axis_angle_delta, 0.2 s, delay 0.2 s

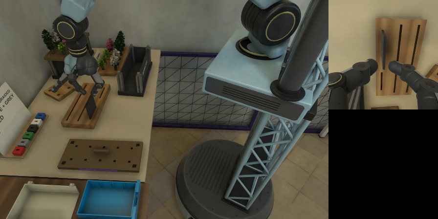R 616 334 953, 6 2 -100, 92 39 6, 17, tips 0 -22 175, 30 124 157, 0 19 178, -30 124 157. Base. Camera 10 777 1521, 35 -62 -70, -87 -49 0

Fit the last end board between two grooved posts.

position: 0.0 0.8 -1.6; rotation: 0.31 0.04 0.95 1.6; gripper: 1.8; thumb: 0.0 0.0 0.0; index: 0.0 0.0 0.0; middle: 0.0 0.0 0.0; ring: 0.0 0.0 0.0
base: 0.0 0.0 0.0
